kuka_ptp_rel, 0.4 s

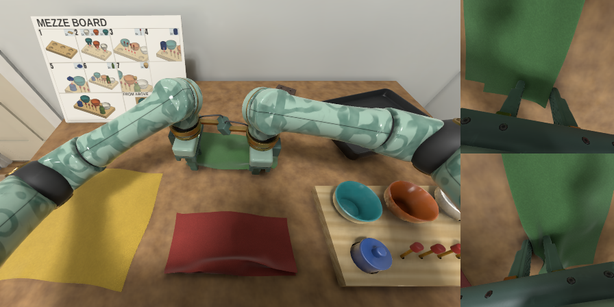R joints 87 25 -83 106 107 -115 31, 491 -70 14, 10 -1 -99, 99 -7 10, 21. L joints 70 23 -59 101 110 -137 21, 515 97 14, 7 -1 -100, -99 8 -7, 42. Torso joints 214. Base. Head 0 52. Camera 197 0 440, 62 0 -78, 0 -100 0

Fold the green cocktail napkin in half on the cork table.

R: PTP_REL {A1 0.07, A2 -0.18, A3 0.02, A4 -0.54, A5 0.37, A6 -0.05, A7 -0.32}
R: GRIP(17.9)
L: PTP_REL {A1 -0.10, A2 0.04, A3 -0.03, A4 0.19, A5 -0.30, A6 0.05, A7 0.00}
L: GRIP(36.0)
